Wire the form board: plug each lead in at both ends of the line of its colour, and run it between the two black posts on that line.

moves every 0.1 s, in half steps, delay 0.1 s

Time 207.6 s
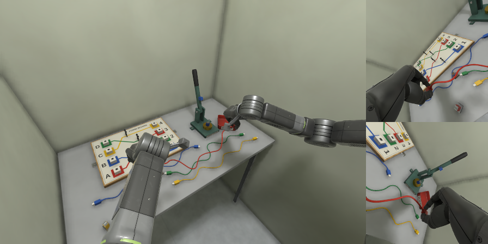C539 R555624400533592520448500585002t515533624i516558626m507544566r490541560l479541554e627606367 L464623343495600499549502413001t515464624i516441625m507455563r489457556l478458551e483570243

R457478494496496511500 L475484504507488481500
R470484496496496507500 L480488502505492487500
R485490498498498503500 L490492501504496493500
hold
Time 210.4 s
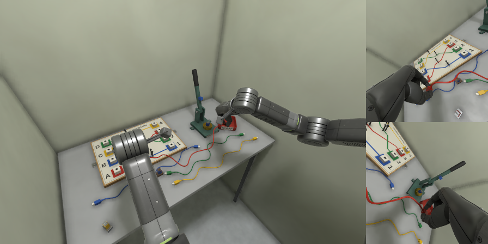C539 R549622400529594518446500584002t515533624i516558626m507544566r490541560l479541554e622604366 L461622343504600503554500416001t515464624i516441625m507455563r489457556l478458551e509606261

hold
hold
L501498498
hold
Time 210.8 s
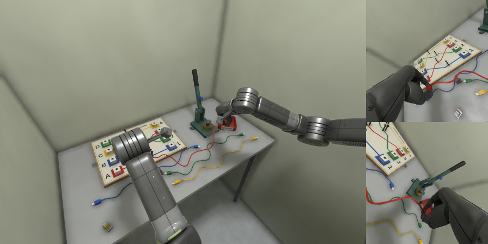C539 R549622400529594518446500584002t515533624i516558626m507544566r490541560l479541554e622604366 L461622343503600502554500416001t515463624i516441625m507455563r489457556l478458551e511607263

hold
B504502500
B513508500
L497500501498500499500 B524515500
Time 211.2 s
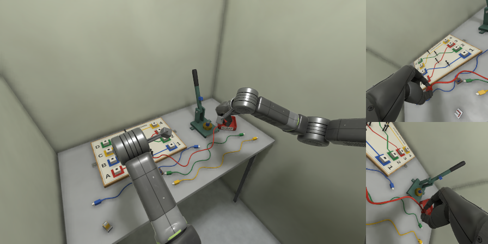C539 R548621400528594518446499584002t515533624i516558626m507544566r490541560l479541554e620604367 L459621344503600502554501416001t515464624i516441625m507455563r489457556l478458551e508607264

B534522500
R487502502 B543527501
B549531501
B552533501
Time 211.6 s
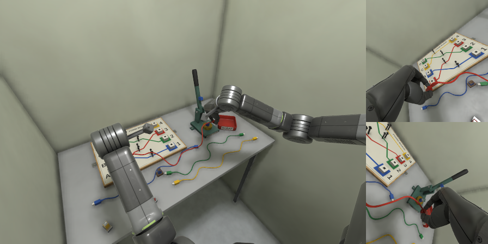C539 R530622405528594518446500584002t515533624i516558626m507544566r490541560l479541554e599604372 L441622348503600502554500416001t515464624i516441625m507455563r489457556l478458551e487606270

Lt502488496 B551533500
B549532501
B543528501
B536523501
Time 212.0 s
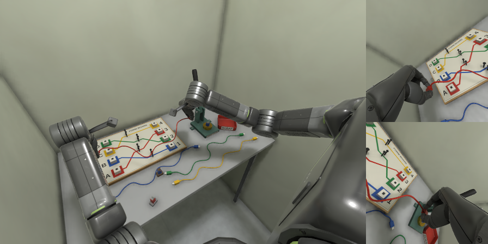C539 R500622412529594518446500584002t515533624i516558626m507544566r490541560l479541554e574604379 L412622356504600502554499416001t515464625i516441625m507455563r489457556l478458551e463607276

B527517500
B516510500
hold
hold
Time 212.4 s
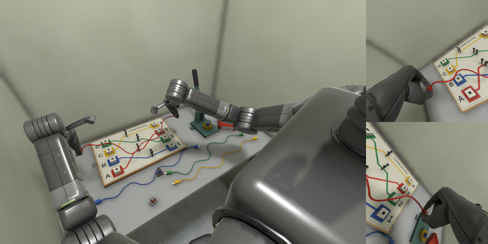C539 R491622415529594518446500584002t515533624i516558626m507544566r490541560l479541554e566604381 L403622358504600502554499416001t515464625i516441625m507455563r489457556l478458551e454607278

hold
hold
L495502501
hold
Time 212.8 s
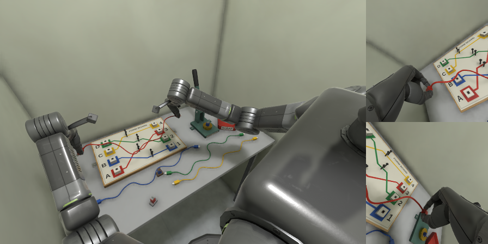C539 R492622415528594518446500584002t515533624i516558626m507544566r490541560l479541554e565604381 L404622358504600502554499416001t515464625i516441625m507455563r489457556l478458551e454606278

hold
hold
hold
hold
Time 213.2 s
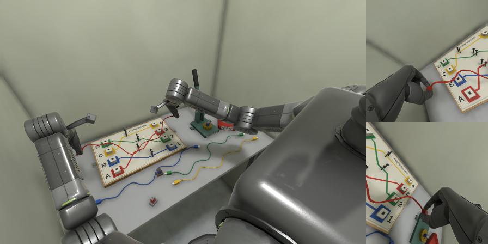C539 R492622415528594519446500584002t515533624i516558626m507544566r490541560l479541554e565604381 L404622358503600502554499416001t515464625i516441625m507455563r489457556l478458551e454607278

hold
hold
hold
R496496502496500507500 L496498502
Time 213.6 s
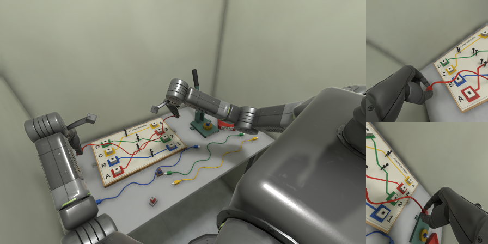C539 R492622415529594518446500584002t515533624i516558626m507544566r490541560l479541554e565604381 L404622358504600502554499416001t515464625i516441625m507455563r489457556l478458551e454606278

R490498508493500512500 L489498507
R486502512490500517500 L484500511
R482504515488500521500 L480504514
R483506518485500521500 L480508514
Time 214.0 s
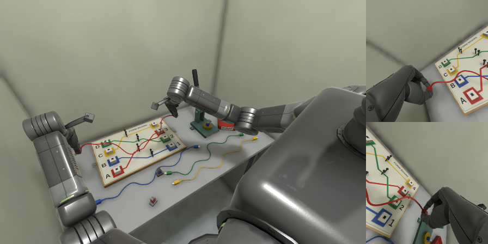C539 R489622417519597513446500584002t515533624i516558626m507544566r490541560l479541554e566605381 L401622360504600501554499416001t515464625i516441625m507455563r489457556l478458551e453604280

R483510518484498523500 L478510515
R485512514487498522500 L480512514
R486514512490500517500 L482512510e488484505
R488510509492500514500 L487512506e487486499
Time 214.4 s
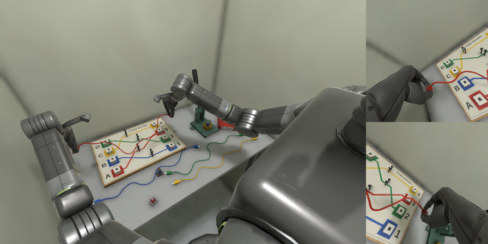C539 R484626420502600501446500584002t515533624i516558626m507544566r490541560l479541554e567607380 L396626364504600501554499416001t515464625i516441625m507455563r489457556l478458551e451600283

R491508507494500510500 L489508503e489488498
R496504502498500508500 L496504502e496492500
hold
hold
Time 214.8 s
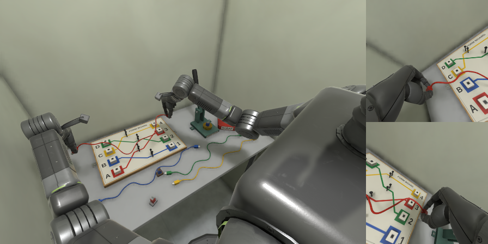C539 R482627421496600498445500584002t515533624i516558626m507544566r490541560l479541554e568607379 L394627364504600502554499416001t515464625i516441625m507455563r489457556l478458551e449599282

hold
hold
hold
R501496498
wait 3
R494502503 L494502503
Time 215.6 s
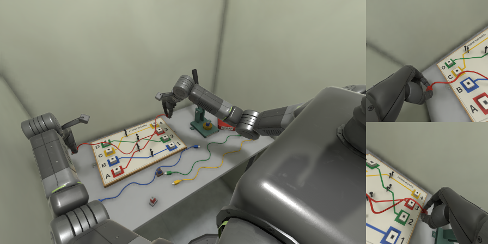C539 R482627421496600498446499584002t515533624i516558626m507544566r490541560l479541554e568607379 L394627364503600502554499416001t515464625i516441625m507455563r489457556l478458551e449599282

R486508508 L486508508
R486512508 L487510511
R490512506 L491512507
R496506502 L496506502
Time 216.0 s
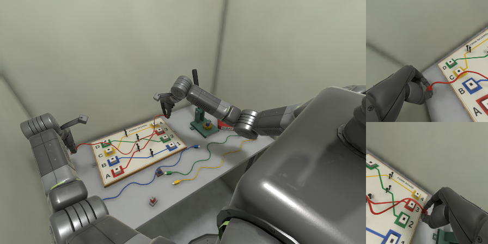C539 R479630423497600498446500584002t515533624i516558626m507544566r490541560l479541554e565607379 L391630366504600501554499416001t515464625i516441625m507455563r489457556l478458551e449596285

R500500500500500500500
R501498498
hold
hold
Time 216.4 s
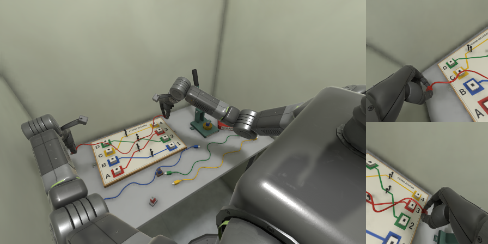C539 R479630423497600498446500584002t515533624i516558626m507544566r490541560l479541554e565607379 L391630366503600502554499416001t515464625i516441625m507455563r489457556l478458551e449596285

hold
hold
R505500499 L504498500
R509504501 L508502502
R510510503 L511510502
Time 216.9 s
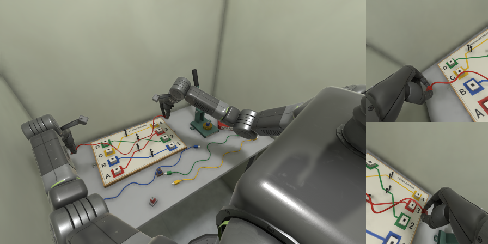C539 R480631423497600498446500584002t515533624i516558626m507544566r490541560l479541554e566607378 L392631367504600502554499416001t515464625i516441625m507455563r489457556l478458551e449596285

R508514502 L507516500
R504522500 L503522499
R501526498 L503528499
R501532498 L503532499
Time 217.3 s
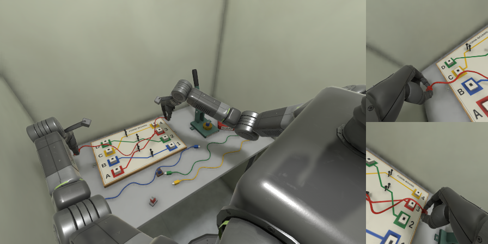C539 R481635424497600498446500584002t515533624i516558626m507544566r490541560l479541554e567608377 L392635367504600502554499416001t515464625i516441625m507455563r489457556l478458551e450598285

R504536500 L504534500
R513534505 L513532505
R519526511 L522526510
R528514516 L528514516
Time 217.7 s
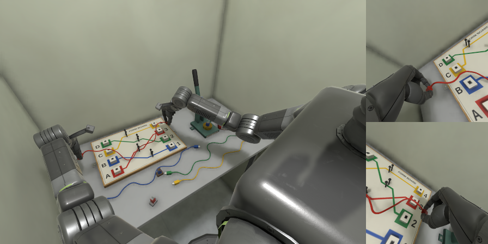C539 R483643425497600498446500584002t515533624i516558626m507544566r490541560l479541554e570611376 L395643368504600502554499416001t515464625i516441625m507455563r489457556l478458551e453600285

R528504516 L529504514
R511500516 L529500498
R493500512499500502500 L529500482501500498500
R482500510493500508500 L528502472507500492500e501530463
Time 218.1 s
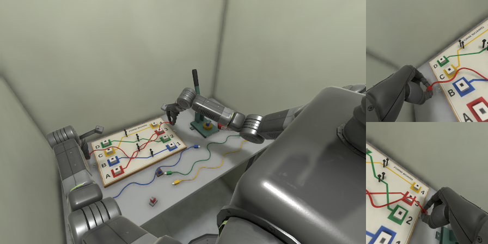C539 R485644429496600498446500584002t515533624i516558626m507544566r490541560l479541554e571610377 L400644369503600502554499416001t515464625i516441625m507455563r489457556l478458551e455604283

R483500513488502516500 L528502472512500484500e494524455
R485502514484502523500t500505499i501494498r500501499 L534504474516500477500
R485502514479502527500 L539502477519500472500
R484504511478502529500 L542504480520500470500
